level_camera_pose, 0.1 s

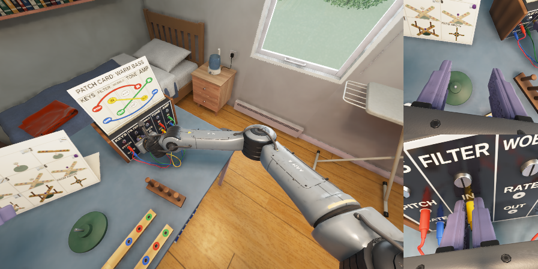R -297 578 391, -63 56 53, 65 0 76, 11. L -432 333 28, -24 77 60, 93 -1 38, 50. Base. Camera 688, 0 81 59, 100 0 0
R426645348437556553565500576011 L392583257476577560593499538050 B500500500

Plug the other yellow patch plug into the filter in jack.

R426644348437556554565500576026
